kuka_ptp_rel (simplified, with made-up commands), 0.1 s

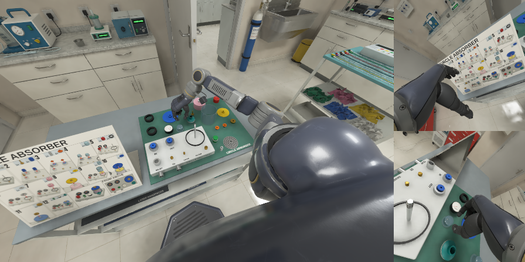R joints 47 65 -72 70 93 -79 -62, 539 -199 107, 0 0 -100, 20 98 0, 12, tips 15 27 125, 15 66 126, 6 43 74, -10 40 66, -21 39 60. L joints -91 -67 146 124 83 -114 16, 319 370 309, 0 0 -100, -100 0 0, 96, tips 15 12 123, 21 -106 124, 4 -106 125, -13 -107 122, -28 -104 102. Torso joints 558. Base. Head -30 54. Camera 96 -36 630, 51 -30 -81, -50 -86 0

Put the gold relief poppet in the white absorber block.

R: PTP_REL {A1 -0.37, A2 0.31, A3 0.73, A4 -2.70, A5 0.31, A6 -0.44, A7 -1.62}
R: GRIP(6.8)
R: SET_thumb({thumb_x 0.0, thumb_y 1.7, thumb_z 0.4})
R: SET_little({little_x -0.2, little_y 1.0, little_z -1.0})
